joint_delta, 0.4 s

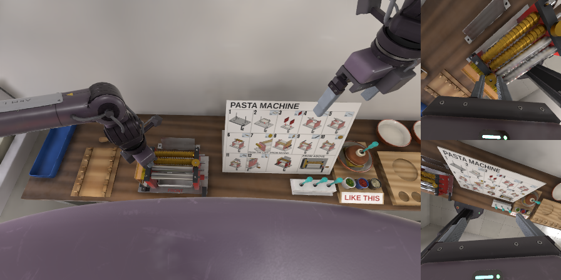R joints 156 58 -138 126 -82 31 127, 377 -277 438, 0 0 -100, 34 -94 0, 110. L joints 72 55 -101 116 -71 -21 103, 360 208 147, 0 0 -100, -72 -69 -1, 26. Torso joints 932. Base. Head 0 63. Camera 118 0 773, 45 0 -89, 0 -100 0

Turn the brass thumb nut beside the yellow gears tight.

R499500500500500499500500 L538494455502519513001474
